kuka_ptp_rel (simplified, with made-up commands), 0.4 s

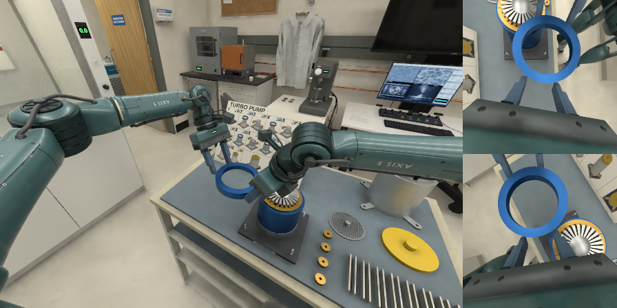R joints 98 28 -96 111 -98 62 32, 444 15 205, 26 37 -89, 81 -58 0, 52. L joints 98 30 -100 68 -55 87 -90, 527 133 210, -25 -36 -90, -82 57 0, 52. Torso joints 460. Base. Head 11 34. Camera 116 18 546, 81 16 -57, 20 -98 0

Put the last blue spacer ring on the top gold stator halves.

R: PTP_REL {A1 -0.19, A2 13.10, A3 -0.50, A4 5.18, A5 2.65, A6 -0.92, A7 -9.07}
R: GRIP(49.9)
L: PTP_REL {A1 -1.05, A2 -9.75, A3 1.14, A4 -4.52, A5 -0.18, A6 -2.38, A7 4.78}
L: GRIP(50.3)
SET_torso({t1 2.3})
